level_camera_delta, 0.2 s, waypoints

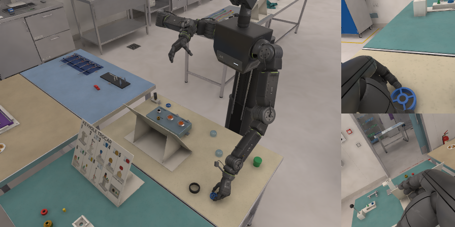R 44 572 1123, 27 45 -85, -96 11 -25, 81, tips 13 -10 103, 18 89 104, 3 90 105, -11 90 102, -24 88 86. L 203 1141 693, -50 87 1, 2 0 100, 22, tips 13 -15 104, 13 -62 105, 6 -37 59, -9 -34 52, -18 -33 47. Base. Camera 1154, -1 64 76, 100 2 0

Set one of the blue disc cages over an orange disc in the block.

R500500500500500500500 L500494500500500500486t500494499i500504499m500500500r500500499l500500501 B500499500
